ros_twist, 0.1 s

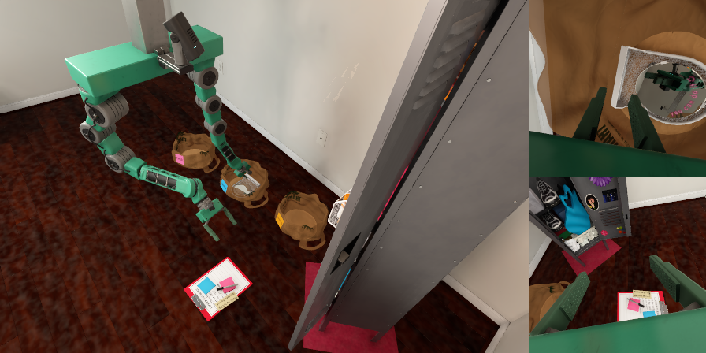R 520 -85 561, 81 9 -58, 11 -99 0, 104. L 36 551 124, 6 54 -84, -10 -83 -55, 36. Base. Camera 1136 -590 1709, -45 54 -71, 72 69 7

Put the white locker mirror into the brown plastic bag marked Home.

right_twist: {linear: {x: 0.000, y: 0.000, z: 0.000}, angular: {x: 0.00, y: 0.00, z: 0.00}}
right_gripper: {position: 0.104}
left_twist: {linear: {x: 0.000, y: -0.015, z: 0.049}, angular: {x: 0.06, y: 0.00, z: 0.00}}
left_gripper: {position: 0.036}
cmd_vel: {linear: {x: 0.000, y: 0.000}, angular: {z: 0.00}}
